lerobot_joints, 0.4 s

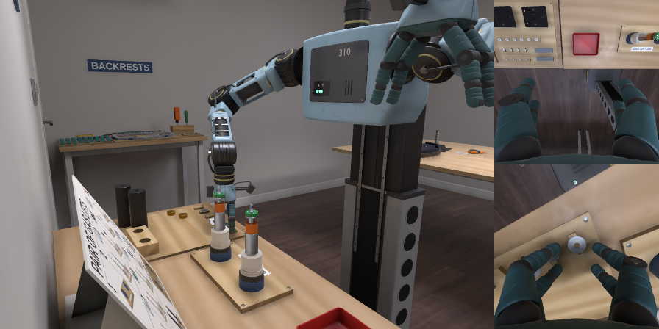R joints 53 56 -97 114 53 -66 1, 338 -206 26, 0 0 -100, 41 91 0, 43, tips 19 -30 131, 19 30 131, -19 30 131, -19 -30 131. L joints -37 87 67 126 106 -115 127, 321 371 412, 0 0 -100, 0 -100 0, 112, tips 19 66 131, 19 -66 131, -19 -66 131, -19 66 131. Torso joints 775. Base. Camera 758 632 416, -50 -84 -21, -86 51 0
{"right_j1.pos": 53.0, "right_j2.pos": 56.0, "right_j3.pos": -96.8, "right_j4.pos": 113.7, "right_j5.pos": 53.2, "right_j6.pos": -65.9, "right_j7.pos": 1.4, "right_grip.pos": 38, "right_thumb_x.pos": 18.8, "right_thumb_y.pos": -29.5, "right_thumb_z.pos": 131.1, "right_index_x.pos": 18.6, "right_index_y.pos": 29.6, "right_index_z.pos": 130.9, "right_middle_x.pos": -18.6, "right_middle_y.pos": 30.0, "right_middle_z.pos": 131.1, "right_ring_x.pos": -18.6, "right_ring_y.pos": -29.9, "right_ring_z.pos": 131.2, "left_j1.pos": -37.3, "left_j2.pos": 86.7, "left_j3.pos": 67.0, "left_j4.pos": 125.9, "left_j5.pos": 106.2, "left_j6.pos": -115.3, "left_j7.pos": 126.7, "left_grip.pos": 100, "left_thumb_x.pos": 18.6, "left_thumb_y.pos": 66.1, "left_thumb_z.pos": 131.1, "left_index_x.pos": 18.6, "left_index_y.pos": -66.1, "left_index_z.pos": 131.0, "left_middle_x.pos": -18.6, "left_middle_y.pos": -66.1, "left_middle_z.pos": 131.0, "left_ring_x.pos": -18.6, "left_ring_y.pos": 66.1, "left_ring_z.pos": 131.0, "t1.pos": 774.6, "forward.pos": 0.0, "left.pos": 0.0, "turn_left.pos": 0.0}

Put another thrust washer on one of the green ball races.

{"right_j1.pos": 52.6, "right_j2.pos": 55.5, "right_j3.pos": -97.0, "right_j4.pos": 112.8, "right_j5.pos": 52.8, "right_j6.pos": -65.4, "right_j7.pos": 1.3, "right_grip.pos": 25, "right_thumb_x.pos": 18.8, "right_thumb_y.pos": -21.5, "right_thumb_z.pos": 131.2, "right_index_x.pos": 18.6, "right_index_y.pos": 22.0, "right_index_z.pos": 131.0, "right_middle_x.pos": -18.6, "right_middle_y.pos": 22.3, "right_middle_z.pos": 131.1, "right_ring_x.pos": -18.6, "right_ring_y.pos": -22.3, "right_ring_z.pos": 131.2, "left_j1.pos": -37.3, "left_j2.pos": 86.7, "left_j3.pos": 67.0, "left_j4.pos": 125.9, "left_j5.pos": 106.2, "left_j6.pos": -115.3, "left_j7.pos": 126.8, "left_grip.pos": 100, "left_thumb_x.pos": 18.6, "left_thumb_y.pos": 66.1, "left_thumb_z.pos": 131.1, "left_index_x.pos": 18.6, "left_index_y.pos": -66.1, "left_index_z.pos": 131.0, "left_middle_x.pos": -18.6, "left_middle_y.pos": -66.1, "left_middle_z.pos": 131.0, "left_ring_x.pos": -18.6, "left_ring_y.pos": 66.1, "left_ring_z.pos": 131.0, "t1.pos": 774.6, "forward.pos": -0.1, "left.pos": -0.2, "turn_left.pos": 0.0}
